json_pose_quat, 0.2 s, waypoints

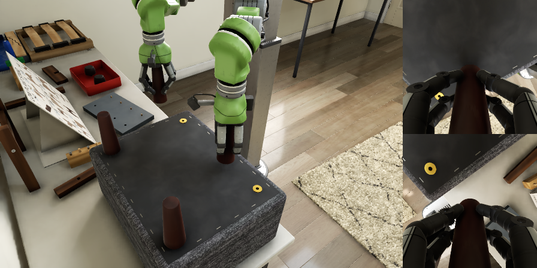R 432 194 266, 0 0 -100, 83 -55 0, 16, tips 19 -15 146, 18 16 146, -18 18 146, -18 -18 146. L 430 528 271, 0 -1 -100, -55 -84 1, 17, tips 19 16 146, 18 -16 146, -18 -17 146, -18 18 146. Base. Camera 785 931 744, -44 -63 -64, -82 57 0
{"right": {"position": [0.432, 0.194, 0.266], "rotation": [0.001, 0.880, 0.474, 0.000], "gripper": 0.016, "thumb": [0.019, -0.015, 0.146], "index": [0.018, 0.016, 0.146], "middle": [-0.018, 0.018, 0.146], "ring": [-0.018, -0.018, 0.146]}, "left": {"position": [0.430, 0.528, 0.271], "rotation": [0.006, 0.959, -0.285, 0.000], "gripper": 0.017, "thumb": [0.019, 0.016, 0.146], "index": [0.018, -0.016, 0.146], "middle": [-0.018, -0.017, 0.146], "ring": [-0.018, 0.018, 0.146]}, "base": [0.000, 0.000, 0.000]}

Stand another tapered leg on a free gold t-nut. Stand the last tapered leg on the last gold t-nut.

{"right": {"position": [0.415, 0.252, 0.274], "rotation": [-0.002, 0.766, 0.642, 0.000], "gripper": 0.001, "thumb": [0.018, 0.002, 0.138], "index": [0.019, -0.011, 0.133], "middle": [-0.017, -0.010, 0.133], "ring": [-0.017, 0.010, 0.133]}, "left": {"position": [0.382, 0.603, 0.273], "rotation": [0.000, 0.999, 0.050, -0.002], "gripper": 0.002, "thumb": [0.018, -0.002, 0.138], "index": [0.020, 0.010, 0.134], "middle": [-0.016, 0.010, 0.133], "ring": [-0.016, -0.009, 0.133]}, "base": [-0.001, -0.001, -0.001]}
